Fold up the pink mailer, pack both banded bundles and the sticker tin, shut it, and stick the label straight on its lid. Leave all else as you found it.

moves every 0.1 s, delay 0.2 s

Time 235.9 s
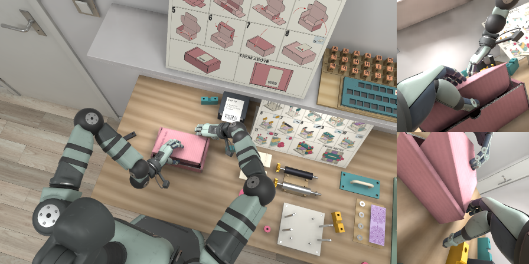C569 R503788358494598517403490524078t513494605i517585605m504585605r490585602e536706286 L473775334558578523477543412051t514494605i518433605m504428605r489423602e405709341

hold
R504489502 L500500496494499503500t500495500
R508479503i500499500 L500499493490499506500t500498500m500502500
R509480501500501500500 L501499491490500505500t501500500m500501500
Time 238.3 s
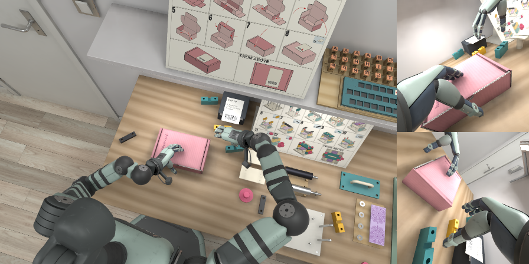C569 R522769346494598520412486546078t513494605i518584606m504585605r490585602e553693265 L472780327545589498475510404081t512508604i518413605m504408605r489404599e381774298

L499482503503502501500m501500499e510506487
L501487510507504502500r501501501e502497507
L502493517512507504500m501498499r500502501e489485531
L503496520515509505500m501499500r500503501e479473549
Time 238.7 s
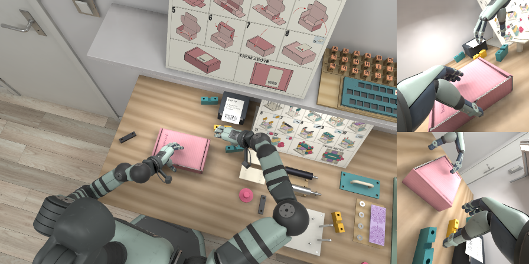C569 R522769346494598520412486546078t513494605i518584606m504585605r490585602e553693265 L472774329543590499472513405081t512508604i518413605m502414605r489408601e383777293

L503497520515510505500r500503501e475460559
L503497520515510505500e475445564
L502497519514509505500e479441557
L499499513509505503500r500501500e488460533
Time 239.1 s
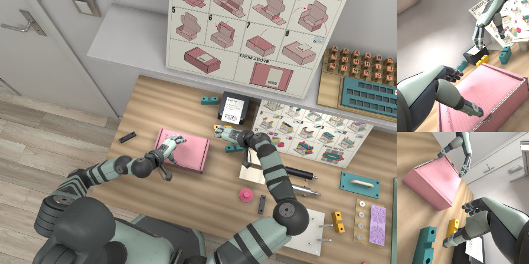C569 R522769347495598520412486546078t513494605i518584606m504585605r490585602e553693265 L473772338538592514459530414081t512508604i518413605m503413605r490411602e374760317

L499500504504502501500e495485511
hold
hold
hold
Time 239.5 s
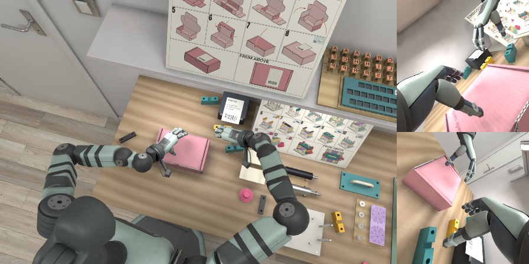C569 R522769346494598520412486546078t513494605i518584606m504585605r490585602e553693265 L474772343535591522452538421081t512508604i518413605m503413605r490413602e371749325

hold
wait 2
L499499498
L500499497
L500499497
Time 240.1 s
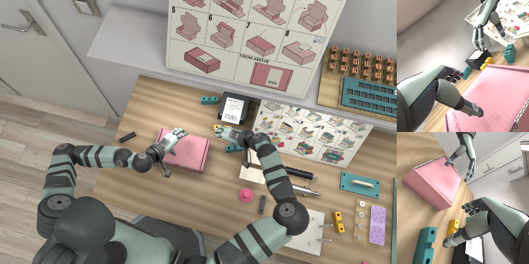C569 R522769346494598520412486546078t513494605i518584606m504585605r490585602e553693265 L474772342535591522452538421081t512508604i518413605m503413605r490413602e371749325

hold
hold
hold
B497498501
B488491505
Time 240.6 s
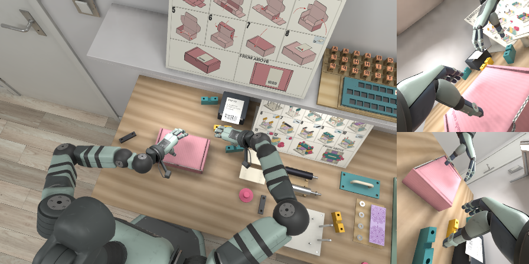C569 R522769346494598520412486546078t513494605i518584606m504585605r490585602e553693265 L474771342536591522452538421081t512508604i518413605m503413605r490413602e371750325

B475481511
B464473515
B457468517
B454466518
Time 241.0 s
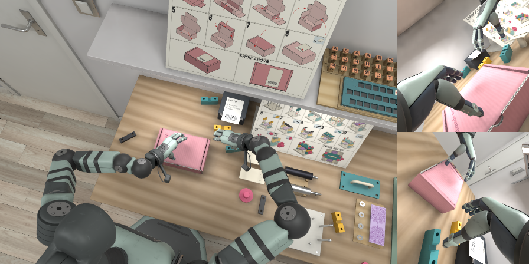C569 R521769339494598519411486543078t513494605i518584606m504585605r490585602e555692257 L473772333535591522454537419081t512508604i518413605m503413605r490413602e371749313

B458468518
B466475514
B478483509
B491493504
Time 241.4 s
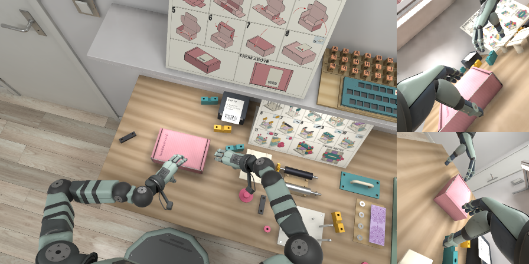C569 R522769320493598520409485539078t513494605i518584606m504585605r490585602e559693242 L474771312534591525458538417081t512508604i518413605m503413605r490413602e373750288

hold
hold
hold
R500497496
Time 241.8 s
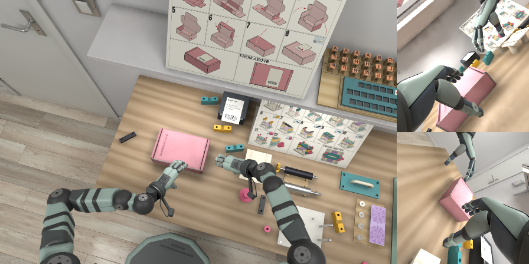C569 R521770319493598519409486538078t513494605i518584606m504585605r490585602e559693241 L474772311534591524459537417081t512508604i518413605m503413605r490413602e373750285

hold
hold
hold
hold
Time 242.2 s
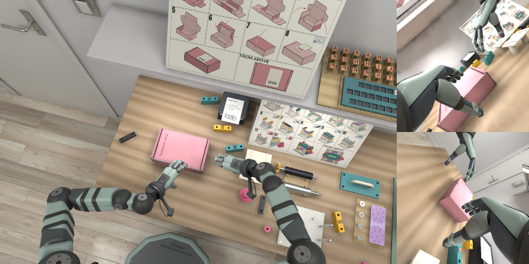C569 R522769318493598519409486538078t513494605i518584606m504585605r490585602e559693240 L474771310534591525459538417081t512508604i518413605m504413605r490413602e373749285

hold
hold
Rm500499500
Rt500499500i498502500m500488499r500493501
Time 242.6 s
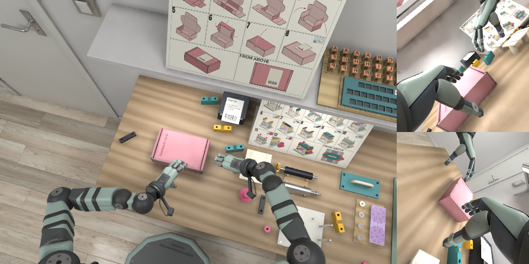C569 R521769319493598519409486538078t513494605i518584606m504585605r490585602e559693240 L474771310534591524459538417081t512508604i518413605m504413605r490413602e373750285

Rt500497499i497503499m500465487r500474496
Rt500496499i496504499m501455467r501452475
Ri496503499m502466461r502456460
Ri498502499m502485469r502475459
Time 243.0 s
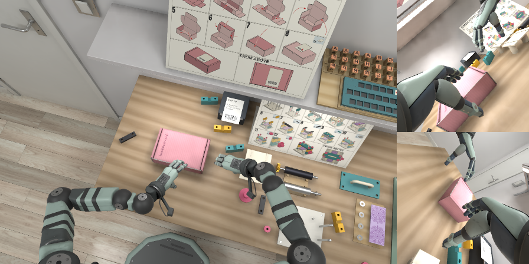C569 R522769319493598519409486538065t513492604i515587605m504552593r490559598e559693240 L474771310534591524459538417081t512508604i518413605m503413605r490413602e373750285

hold
Rm500499495
Rr500500496
R499499501501503501500t500503501i500492502 L498498502500503501500t500494501i500506501m500504500r500503500
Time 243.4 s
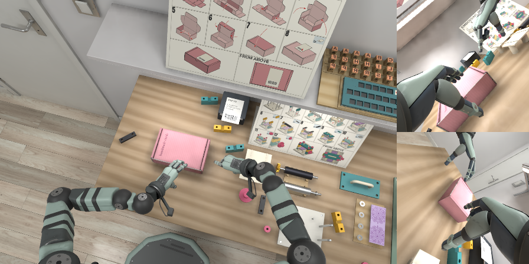C569 R522769319493598519409486538060t513490603i513589604m505537563r492534557e559693240 L474771310534591524459538417081t512508604i518413605m503413605r490413602e373750285

R499498506503508503500t500506501i500488502r500500499 L493498508500507503500t500491501i500510501m500507500r500507500
R500498509505512504500t500509501i500486501 L487500513500509504500t500488500i500512500m500510500r500510500e495504493
R499498510506514504500t500511500i500488500 L484499516499511505500t500489500i500511500m500511500r500511500e489485507
R499497512507516505500t500511500i500489500 L482498518499512506500t500490500i500511500m500511500r500511500e486473514
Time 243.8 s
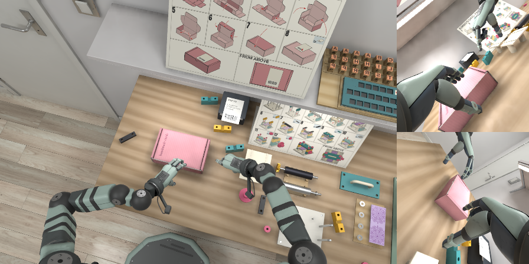C569 R522769321492597524414481547049t513495605i513578606m505537562r492534555e561694239 L472771313533592522451536421066t512500605i518422606m504419605r490419602e372753281

R499497513507517506500t500511500i500490500 L482498518499513507500t500490500i500511500m500511500r500511500e484469514
R500497513507517506500t500511500i500489500 L483498518499513507500t500494500i500505500m500507500r500510500e485469512
R500497512507516506500t500511500i500495500 L483497518499513506500t500496500i500504500m500505500r500505500e487471509
R500497512507516505500t500510500i500496500 L483497518499513506500t500501500i500501500m500501500r500504500e489474507
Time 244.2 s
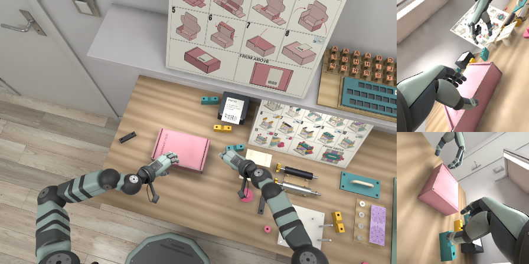C569 R522768327492593535429470563030t513508605i513565605m505537562r492534555e563699236 L465771321527595515434530431043t512488605i518435605m504432605r490432602e366741286

R499498512507516505500t500507499i500490498m500500499r500500499 L483497518499513506500t501491499i500507499m500503499e492476507
R498497512507516506500t500498500i500498500m501500500r499500500 L484497518499513506500t500500499i500501500m500501500e495478507
R499498512507517506500t500499500m500500501r500500501 L484498518499513506500t500498500i500501500e499481507
R500497513507517505500t500501501m500500501r500500501 L484497518499513506500i500497500m500501500e502487506
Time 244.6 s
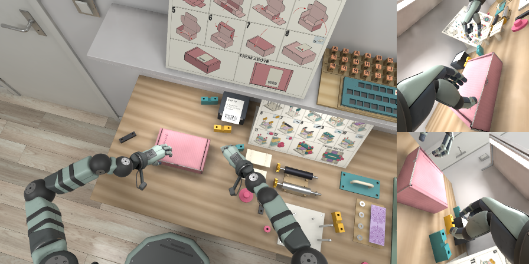C569 R522767333494589546448458574017t513517604i513557605m505536562r492534555e564703236 L458770329521597509420522445034t513484604i518439605m504435605r490436602e362731289

R499498513507516505500t500503500 L484497517499513506500
R499498513507516505500 L484497517499513506500i500499500
R499498513507517505500 L484498518500513506500m500501500
R499498512507516506500 L484498517500513506500
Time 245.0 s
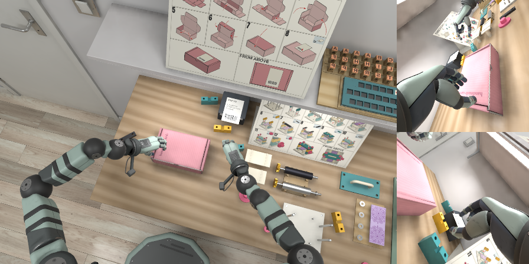C569 R522766339500583555470447580018t513518605i513560605m505536563r492534556e563708238 L451769337514599504409514461037t513485605i518436605m504436605r490436602e364725292

R499497512507516506500 L484498517499513506500
R499497513507517505500 L485497517499513506500
R499498513506517505500 L485497517499512506500
R499498513506516505500 L484498517499512506500
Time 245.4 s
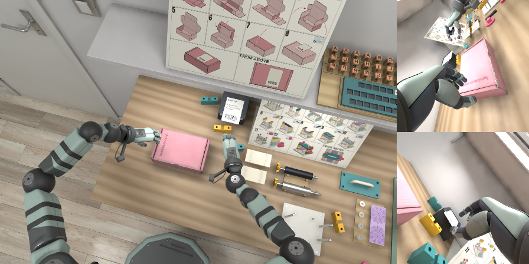C569 R522765345508578562494438578017t513518604i513560605m505536563r492534556e558713244 L444769345506600501402506479036t513485605i518436605m504436605r490436602e369719296

R499497512507516505500 L485498516499513506500
R500498511507516505500e481517516 L486497515500513506500
R500499507504510503500 L491497509
L496498503
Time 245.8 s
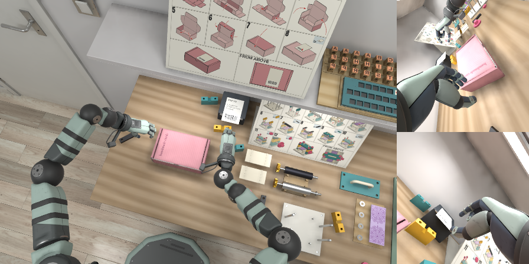C569 R522765351518573566517431571017t513518604i513560605m505536563r492534556e552718250 L437768352498600500400498498036t513485605i518436605m504436605r490436602e380711301

hold
hold
hold
hold
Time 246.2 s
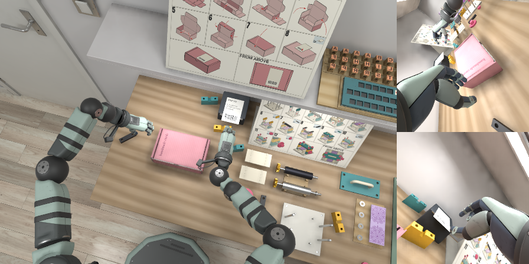C569 R522764352519572567520431569017t513518604i513560605m505536563r492534556e551719251 L436768353497600500400497500036t513485605i518436605m504436605r490436602e382710302

hold
hold
hold
R501498498 L500499497
hold
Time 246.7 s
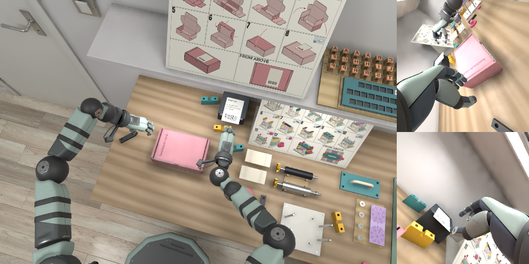C569 R522765352519572567519431569017t513518604i513560605m505536563r492534556e551719251 L436768353497600500400497499036t513485605i518436605m504436605r490436602e382710302

hold
hold
R502511508
R505523517
R505530522
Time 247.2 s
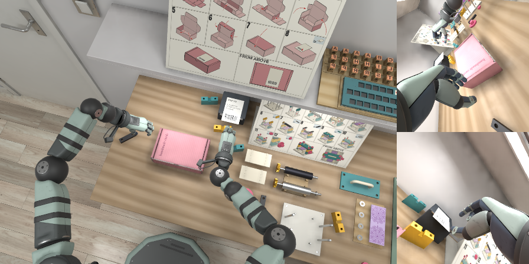C569 R523764352519572567519431569017t513518604i513560605m505536563r492534556e550720251 L436768353497600500400497499036t513485605i518436605m504436605r490436602e382710302

R505527522
R505519520 L500499498500501500500
R505509518
R505503517
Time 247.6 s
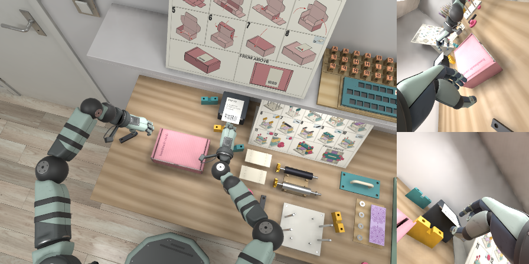C569 R525777362519572566519431570017t513518604i513560605m505536563r492534556e541727256 L436768353497600500400497499036t513485605i518436605m504436605r490436602e382710302

R505501515
R503499510
hold
hold
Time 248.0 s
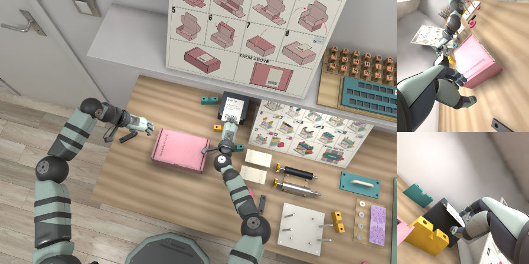C569 R527778369519572566519431570017t513518604i513560605m505536563r492534556e535729259 L436768353497600500400497500036t513485605i518436605m504436605r490436602e382710302

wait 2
Rt500501500i500498500
Rt500505500i500495500
R501499499
Rt500505500i500495500
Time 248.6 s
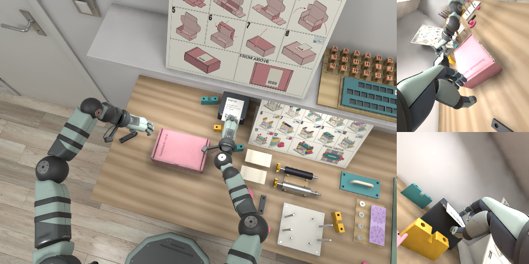C569 R527778370519572566519431570017t513519604i513560606m505536563r492534556e534729259 L436768353497600500400497500036t513485605i518436605m504436605r490436602e382710302

R500499499t500504500i500495500
Rt500504500i500495500
Rt500504500i500494500
Rt499504500i500494500
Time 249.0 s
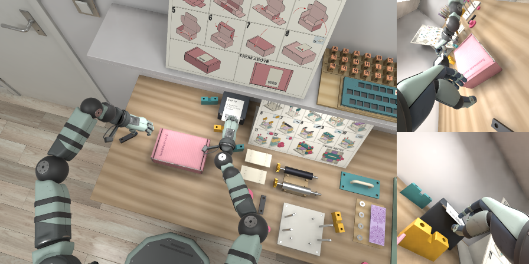C569 R528778370519572566519431570008t513524604i513554606m505536563r492534556e534730259 L436768353497600500400497500036t513485605i518436605m504436605r490436602e382710302

Rt500504500i501494500
Rt500504500i501494500
Rt500505500i501494499
Rt500505500i500498500
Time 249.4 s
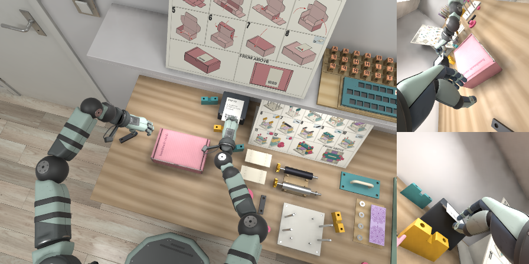C569 R528778370519572566519431570000t513529605i514547606m505536563r492534556e534730259 L436768353497600500400497500036t513485605i518436605m504436605r490436602e382710302

Rt500507499
Rt501505498i501495498r500500499
Rt501508497i502489496m500500498r500500498
Rt501509496i502487495m500500497r500500497
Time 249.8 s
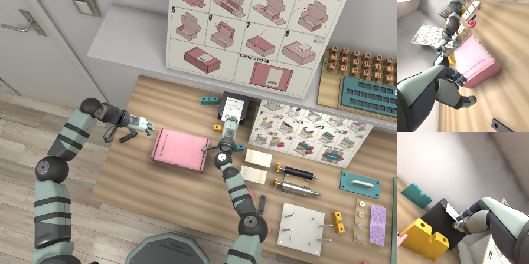C569 R527778370519572566519431570000t512530605i514546606m505536563r492534556e534730259 L436768353497600500400497500036t513485605i518436605m504436605r490436602e382710302

Ri502490496
R500500499t501510497i501491497m500500497r500500498
R500500499t501511496i502490496m500500497r500500498
Rt501512496i501489496r500500498
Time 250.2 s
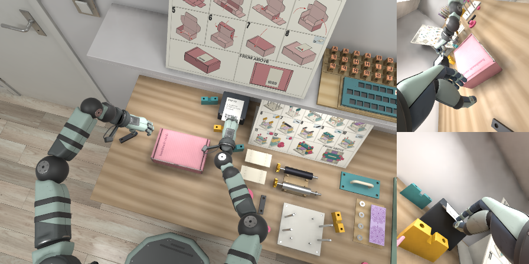C569 R528778370519572567519431569000t513530604i515543605m505537560r492534553e534730259 L436768353497600500400497500036t513485605i518436605m504436605r490436602e382710302

R500499500t501513496i502488495m500500497r500500498
R500498500
Rm500500497r500500498
R500498500
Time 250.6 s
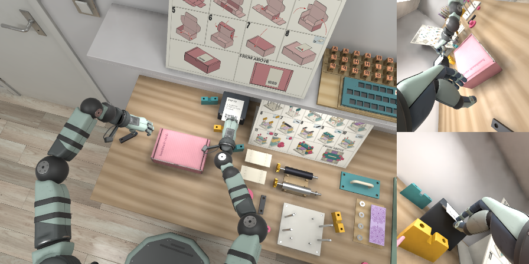C569 R528778370519572567519431569000t513530605i516542605m505537556r492534551e534730260 L436768353497600500400497500036t513485605i518436605m504436605r490436602e382710302

R500498500i500491496m500500498r500501498
R500497500
hold
R500498499t502513495m500501499r500501499
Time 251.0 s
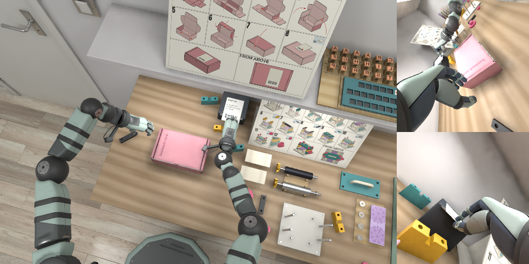C569 R528777370519572566519431570000t513530605i516541605m505537554r492535549e534729260 L436768353497600500400497500036t513485605i518436605m504436605r490436602e382710302

R501498499
hold
hold
hold
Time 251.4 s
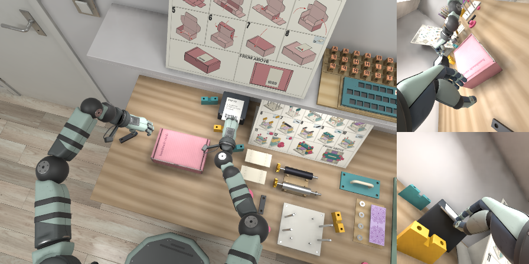C569 R528777370519572567519431569000t513531604i515542605m505538553r492535548e535729259 L436768353497600500400497500036t513485605i518436605m504436605r490436602e382710302

R500491499
R500483499e506495499
R499476495
R498473490
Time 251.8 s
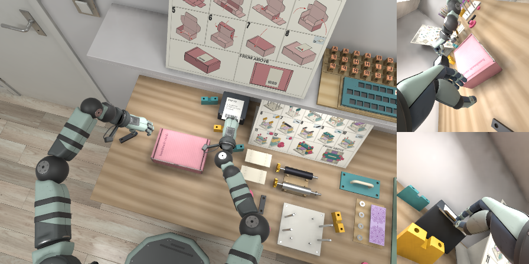C569 R528774371519572566519431570000t513533604i515542605m505538553r492535548e536727259 L436768353497600500400497500036t513485605i518436605m504436605r490436602e382710302

R497470484t502508498i501490496r500501499
R495472478
R493474471
R490476466
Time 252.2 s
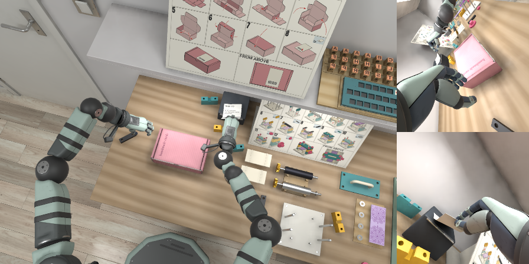C569 R526762365519572567519431569000t513534604i515542605m505538553r492536547e545720256 L436768353497600500400497500036t513485605i518436605m504436605r490436602e382710302

R483482466e515491489
R474488469e506497496
R466494475e496499504
R461498479e489500509
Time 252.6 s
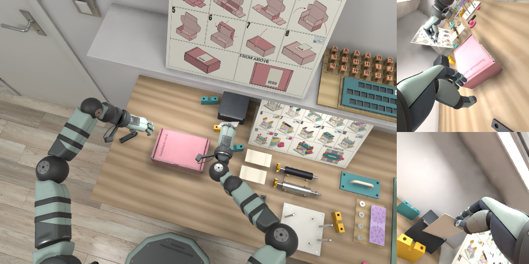C569 R518755352519572567520431569000t513534604i516542605m505538553r492536547e552715251 L436768353497600500400497500036t513485605i518436605m504436605r490436602e382710302

R459499479500499500500e486499512
R458499478e483498512
R459498478e481499515
R459499478
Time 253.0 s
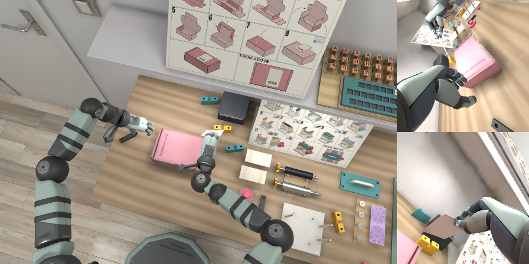C569 R501754344519572567519431570000t513534604i516542605m505538553r492536547e546713255 L436768353497600500400497500036t513485605i518436605m504436605r490436602e382710302

R459498479t503508497i500489495
R462499480
R476499487
R491499494 L501499498
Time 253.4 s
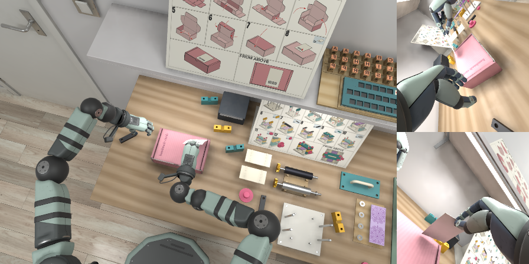C569 R484754336519572567519431569000t513534604i514542605m505538553r492536547e537712262 L436768353497600500400497500036t513485605i518436605m504436605r490436602e382710302

hold
R502500498500499500500
hold
hold
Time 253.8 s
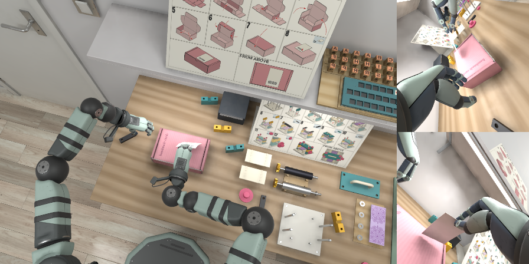C569 R482754334518572567518431570000t513534604i514542605m505538553r492536547e535712263 L436768353497600500400497500036t513485605i518436605m504436605r490436602e382710302

hold
R502500504502503506500
R503501509503506511500
R503503511503506513500
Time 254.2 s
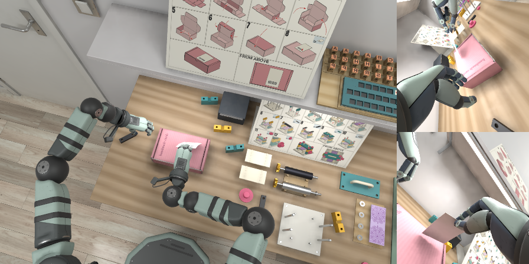C569 R482754335517572567521430569000t513534604i514542605m505538553r492536547e535712263 L436768353497600500400497500036t513485605i518436605m504436605r490436602e382710302

R503504509503505511500
R503507504502504507500
R501509499 L502499497
R499511492501500500500 L507499496e503496501
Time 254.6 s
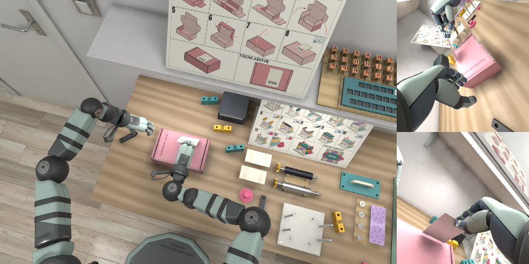C569 R483756339512571569537432564000t513534604i514542605m505538553r492536547e533716263 L436768353497600500400497500036t513485605i518436605m504436605r490436602e382710302

R497512485502499499500 L514499495e505495502
R497514482503500499500 L517498494
R497515483503500499500 L518499493
R498516485503500499500 L518499493
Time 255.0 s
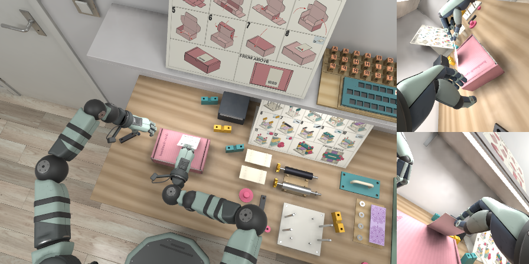C569 R482761335512569571536430562000t513534604i514542605m505538553r492536547e529713265 L441768352497600500400497500036t513485605i518436605m504436605r490436602e383709302

R498518486502500499500 L518500494
R498518488502501500500 L518499494
R499519489503501500500 L517499494
R499520491503500499500 L518499494
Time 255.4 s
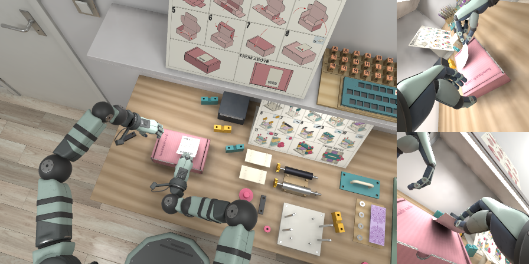C569 R480769330513567574536428559000t513534604i514542605m505538553r492536547e522711268 L448768350497600500400497500036t513485605i518436605m504436605r490436602e386709303

R499518493503500499500 L516499494500499500500
R500512495 L511499495
R500504497
hold
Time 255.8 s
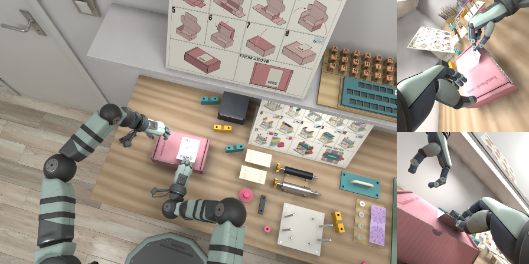C569 R480776327513563576535425556000t513534604i514542605m505538553r492536547e515713269 L454768348497600500400497499036t513485605i518436605m504436605r490436602e388709303

hold
hold
hold
R501500499
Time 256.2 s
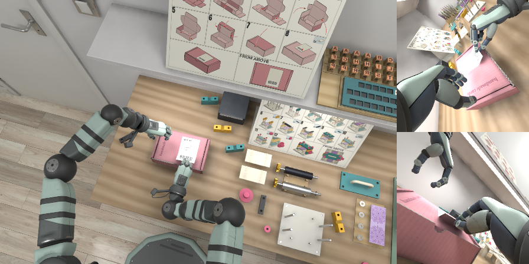C569 R480776327514564576535425556000t513533604i514542605m505538553r492536547e515713269 L454768348497600500400497499036t513485605i518436605m504436605r490436602e388709303

hold
hold
L519503495
L537507492
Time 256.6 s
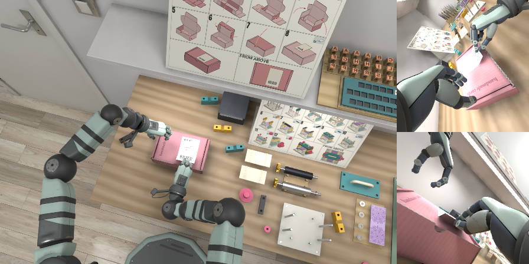C569 R480776327514564576535425556000t513533604i514541605m505538553r492536547e515713269 L454768348497600500400497499036t513485605i518436605m504436605r490436602e388709303

L546510490
L546510491e538507501
L544509491e540507500
R500500499 L541509491e539505498
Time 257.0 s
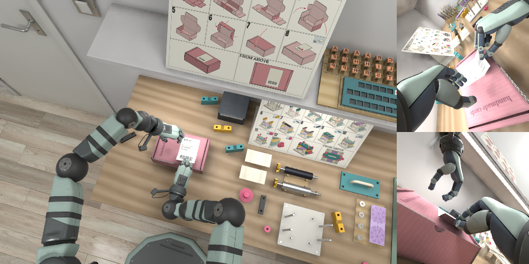C569 R480776327514564576535425556000t513533604i514541605m505538553r492536547e515713269 L471772345496600500400496499036t513485605i518436605m504436605r490436602e400711304

L527511494e528505497
L511515497
L502516498
L500515498
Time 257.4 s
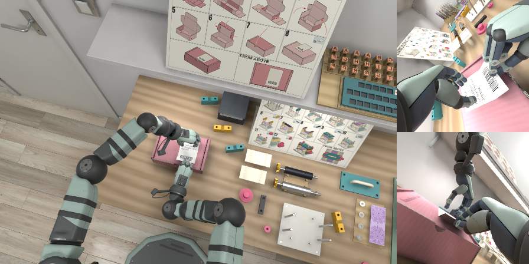C569 R480776327513564576535425556000t513533604i514541605m505538553r492536547e515713269 L483777343496600500400496499036t513485605i518436605m504436605r490436602e411714303

L499509499
Rt504510496i501491496
Lm500498501
Li499498501
